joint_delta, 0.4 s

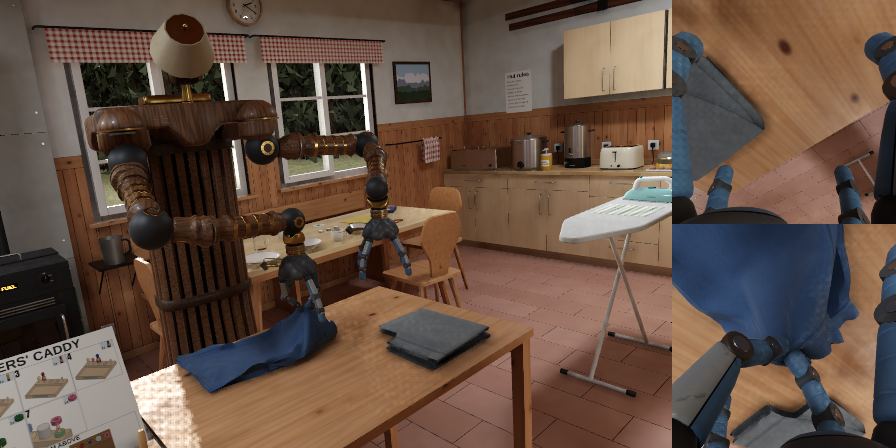R joints 13 70 -102 106 68 -84 6, 493 123 930, 0 1 -100, 0 100 1, 0, tips 0 -6 176, 126 0 173, 0 13 176, -115 0 177. L joints 86 88 -112 123 75 -73 50, 480 470 979, 0 0 -100, -98 -18 0, 195, tips 0 110 179, 110 0 179, 0 -110 178, -110 0 178. Torso joints 452. Base. Camera 1796 -564 1481, -82 53 -20, 56 82 -10

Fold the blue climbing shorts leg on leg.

R540520504547514492504500t500527479i502500498m500463470r500500500 Lt500500500i500500500m500501501r500500500 B500500500
